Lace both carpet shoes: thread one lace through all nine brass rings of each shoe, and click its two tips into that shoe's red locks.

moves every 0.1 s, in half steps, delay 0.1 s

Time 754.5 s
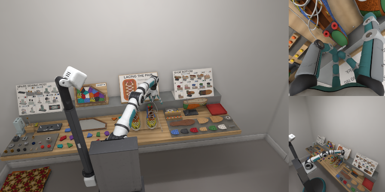C532 R512763642487599507495493600001t500489633i597468641m506506637r495501634l401468640e481692543

R519494497508482506500i503499498
R507502502505486503500i503499498l499499499
R492514506500492500500
R481522508497498497500l499500499
R474528506499500498500
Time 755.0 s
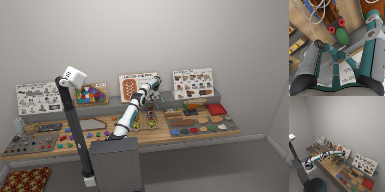C532 R513765643484598508485489598001t500489633i601467639m506506637r495501634l400467639e483694544

R473530502500500503500
R475530498
R478524495
R482514494
R486508496i501500499l499499499
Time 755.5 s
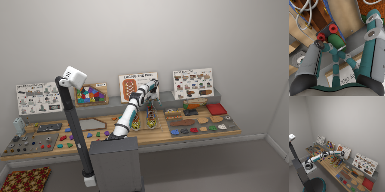C532 R506773643483598508485490598001t500489633i601467638m506506637r495501634l399467638e480694545

Rt500501499i505499497m498500496r501503499l495498497
Rt500498499i509497493m502504497r498508499l492497494
Rt500497500i510497492m502506497r497510499l490497492
Rt500496500
Rt500497501m501503499
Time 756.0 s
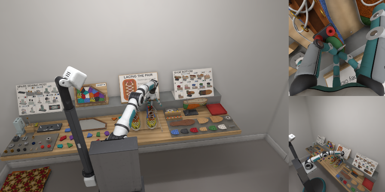C532 R505774643483598508485490598009t500487632i610464631m508510634r493509633l390464631e480694545

Rt500497501m501501499r499502500
hold
R502494496
R503486495t500497502
R503480495499502498500
R500482497497510497500t500500501
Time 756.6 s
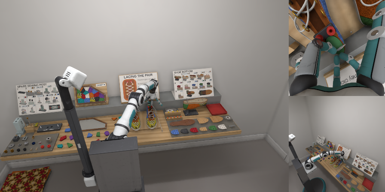C532 R506773643483598507485490598014t500485633i612464630m509512632r491512633l387463629e480693545

R497490497495518494500t500501499
R496498495493528488500t500502499
R495504497491532486500
R496504498493528488500
R499502498495520491500
